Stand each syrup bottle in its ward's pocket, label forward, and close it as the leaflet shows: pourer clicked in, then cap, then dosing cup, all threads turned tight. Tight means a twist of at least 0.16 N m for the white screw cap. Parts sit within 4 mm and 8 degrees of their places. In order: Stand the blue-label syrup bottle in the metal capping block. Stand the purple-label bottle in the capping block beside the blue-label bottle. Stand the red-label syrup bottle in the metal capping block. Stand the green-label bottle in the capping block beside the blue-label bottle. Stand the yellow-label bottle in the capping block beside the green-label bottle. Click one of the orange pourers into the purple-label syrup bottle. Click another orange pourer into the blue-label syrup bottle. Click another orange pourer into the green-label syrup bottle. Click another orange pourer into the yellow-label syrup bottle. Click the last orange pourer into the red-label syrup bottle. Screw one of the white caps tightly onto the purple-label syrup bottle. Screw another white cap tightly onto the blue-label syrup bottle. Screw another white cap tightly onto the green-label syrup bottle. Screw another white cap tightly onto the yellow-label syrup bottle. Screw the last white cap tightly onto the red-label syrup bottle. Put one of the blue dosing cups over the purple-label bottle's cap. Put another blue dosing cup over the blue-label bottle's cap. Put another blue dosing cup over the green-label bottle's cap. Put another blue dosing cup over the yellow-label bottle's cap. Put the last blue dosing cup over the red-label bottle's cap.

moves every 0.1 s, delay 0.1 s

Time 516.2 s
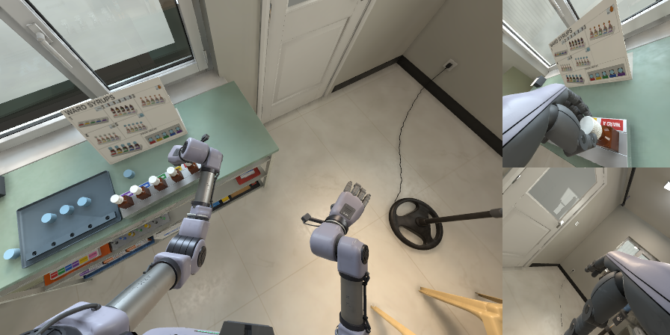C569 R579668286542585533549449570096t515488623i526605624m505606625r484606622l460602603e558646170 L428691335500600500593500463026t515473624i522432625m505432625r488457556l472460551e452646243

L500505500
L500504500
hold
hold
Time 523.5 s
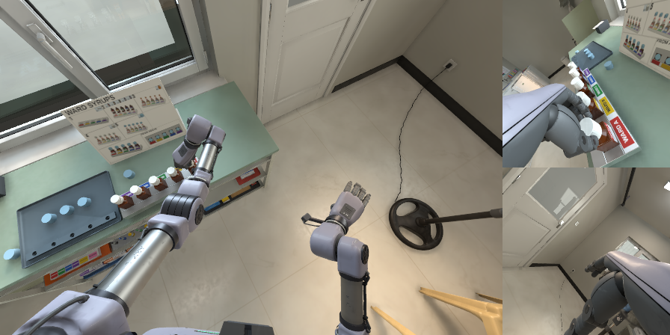C569 R579668286542585533549449570096t515488623i526605624m505606625r484606622l460602603e558646170 L428695335500600500588500547029t515476624i522433626m505431625r489460566l473462559e453632267

L500501499501553500500i500507498r500500497l500500497
L500501499501553500500t500484496i499508498m500509497r500500497
L501500499501553500500l500500498
L500500499501553500500r500500497l500500498
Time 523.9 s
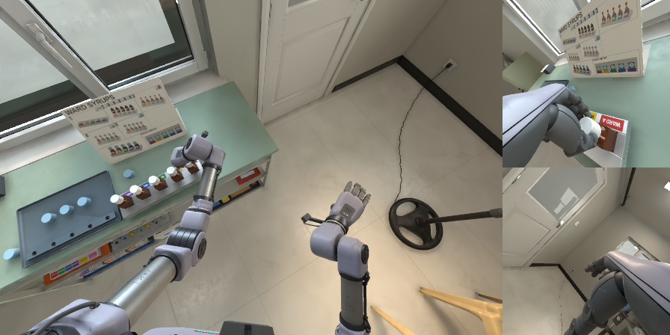C569 R579668286542585532549449570096t515488623i526605624m505606625r484606622l460602603e558646170 L428695335501600499596499471026t516473624i522433625m505432625r489460562l473462556e452645246

L500501499501553500500
L500501499501552500500r500499497l500499498
L499500499501553500500
L499500499501553499500
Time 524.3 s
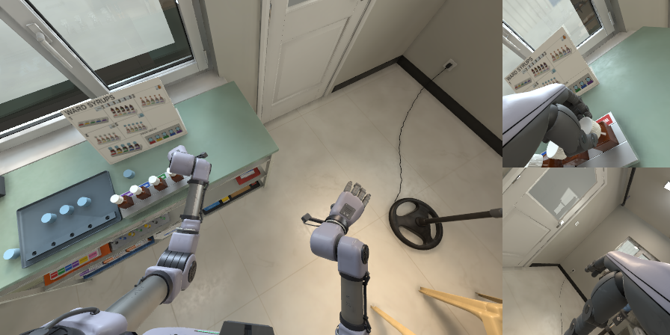C569 R579668286542585533549449570096t515488623i526605624m505606625r484606622l460602603e558646170 L428695335500600499549499413026t516473624i522433625m505432625r489460559l473462554e444650232

L499500500501554499500t499484496r500499498l500499498
L499500500500553499500
L499500500500553499500
L499501500500554499500
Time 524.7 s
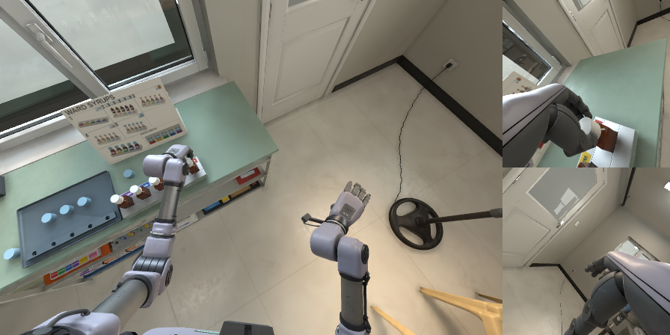C569 R579668286542585533549449570096t515488623i526605624m505606625r484606622l460602603e558646170 L428695334499600499475499403026t515473624i522434625m505432625r488458556l472461552e427649231

L499501500500553498500
L499500500500553498500
L498500500500553499500
L499501501499554499500
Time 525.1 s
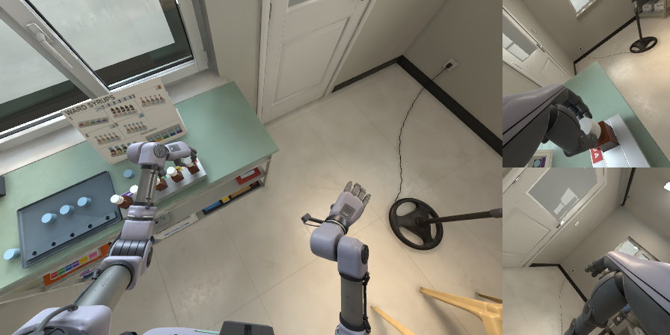C569 R579668286542585533549449570096t515488623i526605624m505606625r484606622l460602603e558646170 L428695334499600500414499448026t515473624i522434625m505432625r488458556l472460552e415643244

L499501501499553499500
L500501501499551499500
L501501500499545500500
L502500500499536500500
